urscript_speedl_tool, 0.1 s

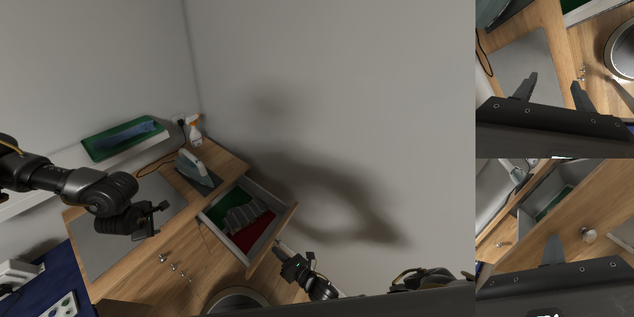R 163 769 204, -59 35 73, 80 39 46, 0. L -304 578 251, -5 92 38, 27 38 -89, 66. Base. Head -5 45. Camera 1574, 0 71 71, 100 0 0

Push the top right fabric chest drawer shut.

speedl(in_tool([0.006, -0.014, 0.031, 0.00, 0.00, 0.00]), a=5) # right
rq_move(255) # right
speedl(in_tool([0.000, 0.000, 0.000, 0.00, 0.00, 0.00]), a=5) # left
rq_move(102) # left
set_base([0.000, 0.000, 0.00])
set_head([0.00, 0.00])
